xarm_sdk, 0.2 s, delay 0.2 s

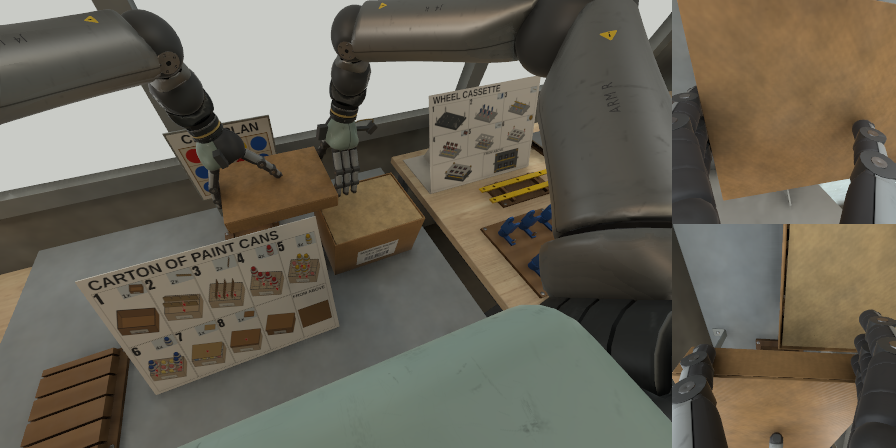R 613 -190 219, -1 17 -98, -99 -15 -2, 126, tips 0 -76 145, 23 74 147, 0 74 147, -23 74 147. L 614 25 238, -1 -22 -98, 0 -98 22, 126, tips 0 76 145, 23 -74 147, 0 -74 147, -23 -74 146. Base. Camera 127 -25 660, 57 -21 -79, -34 -94 0
right.set_servo_cartesian([613.4, -190.3, 219.3, -179.1, 10.0, -81.5])
right.set_gripper_position(850)
right.move_thumb(0.0, -75.6, 144.8)
right.move_index(23.0, 74.3, 146.7)
right.move_middle(0.0, 73.9, 147.0)
right.move_ring(-23.0, 73.9, 146.6)
left.set_servo_cartesian([613.6, 24.9, 238.1, 167.4, 0.6, 0.2])
left.set_gripper_position(850)
left.move_thumb(0.0, 75.6, 145.1)
left.move_index(23.0, -73.9, 146.5)
left.move_middle(0.0, -74.4, 146.6)
left.move_ring(-23.0, -73.6, 146.2)
base.move(0.0, 0.0, 0.0)

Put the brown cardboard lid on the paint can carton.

right.set_servo_cartesian([613.3, -190.2, 219.7, -179.0, 10.1, -81.2])
right.set_gripper_position(846)
right.move_thumb(0.0, -75.8, 144.5)
right.move_index(23.0, 74.3, 146.8)
right.move_middle(0.0, 73.8, 147.1)
right.move_ring(-23.0, 73.2, 146.2)
left.set_servo_cartesian([613.4, 22.5, 238.5, 167.4, 0.6, 0.1])
left.move_index(23.0, -71.7, 147.7)
left.move_middle(0.0, -71.9, 146.7)
left.move_ring(-23.0, -71.1, 147.4)
base.move(0.0, -16.3, 0.0)
